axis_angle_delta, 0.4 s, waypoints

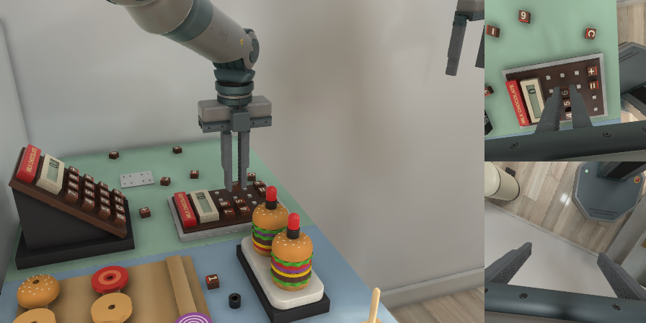R 316 -306 201, 0 0 -100, 0 100 0, 128. L 373 375 55, 0 0 -100, -33 -94 0, 17. Base. Camera -257 807 460, 74 -52 -43, -58 -81 0

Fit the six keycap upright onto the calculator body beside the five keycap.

right position: 0.1 0.0 0.0; rotation: 0.83 -0.55 -0.04 0.1
left position: -0.3 0.1 -0.2; rotation: 0.12 0.25 0.96 1.8; gripper: 0.0
base: 0.0 0.0 0.0
